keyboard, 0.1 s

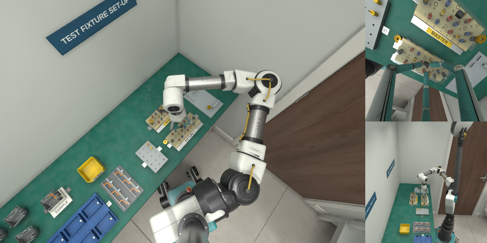R -14 847 309, 8 100 3, 64 -7 77, 23, tips 0 -18 200, 16 9 199, -15 9 200. Base. Camera 940, 0 93 36, 100 0 0

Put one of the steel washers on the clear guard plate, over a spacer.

> a1 w1 B 11 5 0.0
